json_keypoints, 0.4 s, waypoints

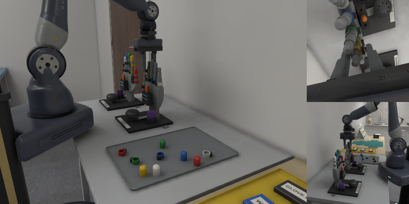R 386 -209 216, 0 0 -100, -82 57 0, 34. Base. Camera -424 -663 362, 84 45 -30, 47 -88 0
{"arm": {"points": [385.8, -209.0, 336.3, 408.1, -224.5, 216.4, 364.0, -193.7, 216.3]}, "base": [0.0, 0.0, 0.000]}

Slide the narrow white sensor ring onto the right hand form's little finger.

{"arm": {"points": [384.9, -210.9, 359.8, 407.1, -226.1, 239.9, 363.1, -195.3, 239.8]}, "base": [-0.1, 0.0, 0.000]}
